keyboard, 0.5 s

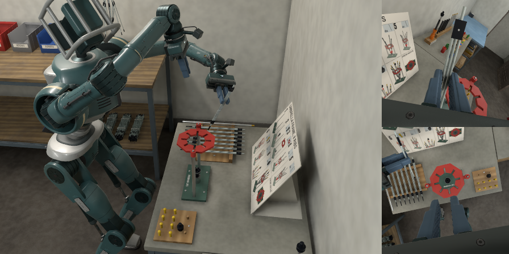R -28 630 1219, 25 97 -5, -13 -2 -99, 18. L 116 801 1307, 13 34 -93, -94 -26 -22, 12. Base. Camera 1149, -1 58 82, 100 2 0

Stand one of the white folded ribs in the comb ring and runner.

L> a45 r83 s39 k18 e15 l13 x12
